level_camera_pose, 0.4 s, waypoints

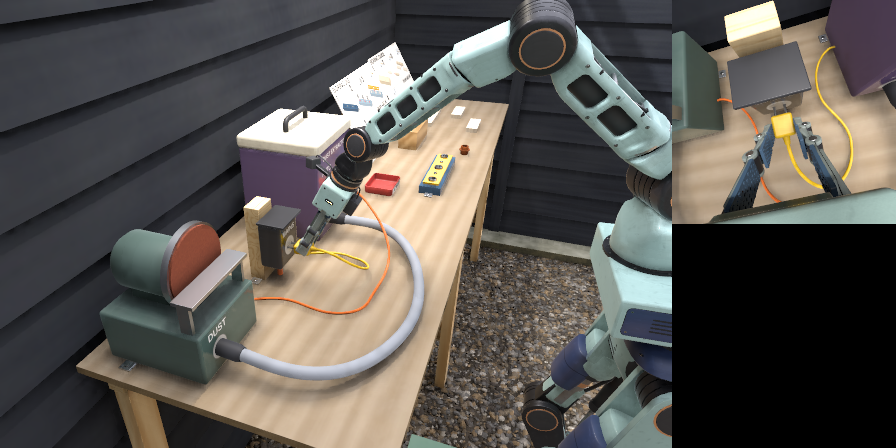R -67 592 961, -43 88 17, 36 -1 93, 35. Base. Camera 1558, -1 50 87, 100 1 0
R483648490457588517536499593035 B500500500

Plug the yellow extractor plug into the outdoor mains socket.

R481648491456588517536500593000
